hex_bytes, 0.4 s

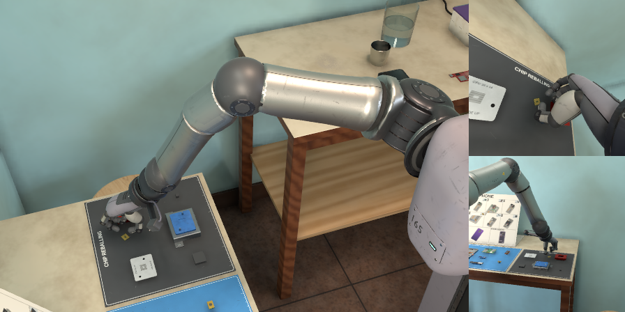R -237 991 786, 0 100 0, -99 0 13, 9, tips 14 24 91, 14 55 92, 5 37 62, -8 34 56. Base. Camera 1009, -1 70 71, 100 1 0

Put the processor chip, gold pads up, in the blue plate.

80480E81480881345CE3B800800800800800800800800800800800800800800800
